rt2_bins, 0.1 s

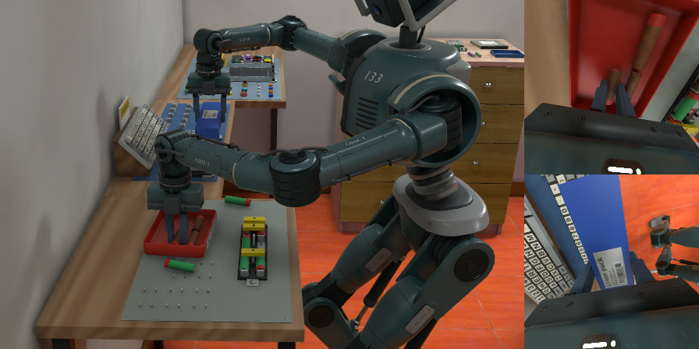R 428 -352 131, 0 0 -100, -98 18 0, 58. L 545 99 21, 0 2 -100, -96 27 0, 16. Base. Camera 581 1320 711, -16 -90 -41, -99 17 1

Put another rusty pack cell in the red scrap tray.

0 128 128 128 128 128 128 142 128 128 128 128 128 128 194 128 128 128
